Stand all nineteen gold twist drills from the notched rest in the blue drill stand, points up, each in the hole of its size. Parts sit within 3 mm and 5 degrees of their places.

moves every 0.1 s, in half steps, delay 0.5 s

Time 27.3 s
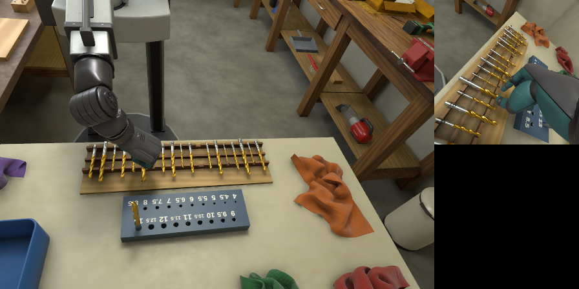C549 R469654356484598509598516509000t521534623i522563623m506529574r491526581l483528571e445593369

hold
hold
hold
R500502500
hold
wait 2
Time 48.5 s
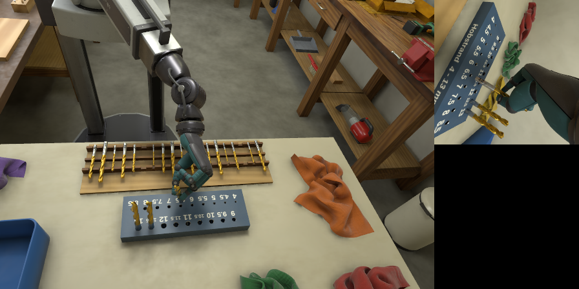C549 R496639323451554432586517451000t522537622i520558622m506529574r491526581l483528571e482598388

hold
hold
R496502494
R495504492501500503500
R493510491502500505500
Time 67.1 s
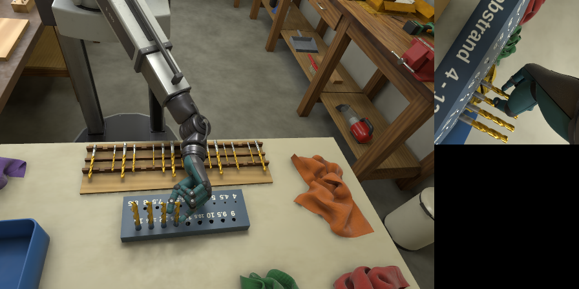C549 R496647315442517421581501441004t526527622i522564623m506529574r491526581l483528571e489623388

hold
hold
hold
R501498503
R505494508
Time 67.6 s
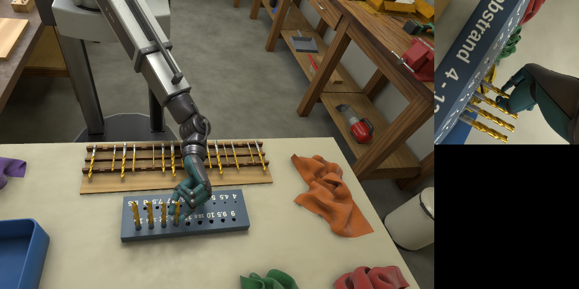C549 R496647315442517421581501441000t522534622i522562623m506529574r491526581l483528571e489623388

R511488517510498497500
R512482524521494495500
R505482532530492494500
R496488537535490492500
R489494539538488491500
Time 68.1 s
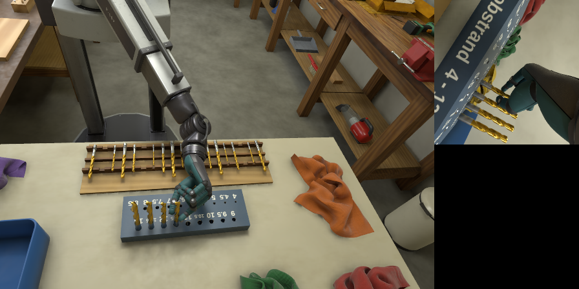C549 R497647316442517421581501441000t522534622i522562623m506529574r491526581l483528571e489623388

R487496538540488492500
R486500537540490492500
R488502536540490492500
R488504536540488492500
R486504537540488492500
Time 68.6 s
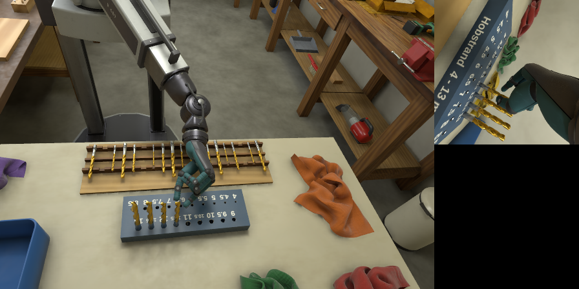C549 R498644324448537423584509447000t522534622i522562623m506529574r491526581l483528571e487611393

R486504535540490492500
R486508535540490492500
R486508535540488492500
R486510537542488492500
R486510535542490492500
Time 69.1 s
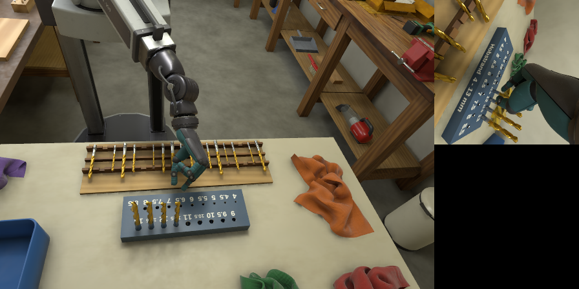C549 R496645335458565436590520461000t522534622i522562623m506529574r491526581l483528571e478598394

R486512535542490492500
R486514535542488492500
R488514536542488492500
R486516535539490494500
R486518535541490494500
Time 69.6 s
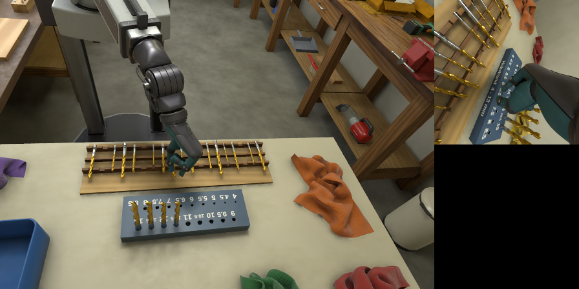C549 R493647344468584456594523476000t522534622i522562623m506529574r491526581l483528571e470591390

R488520536542490492500
R490522532542488492500
R491526524541488494500
R492526514541490494500
R493520506534492494500
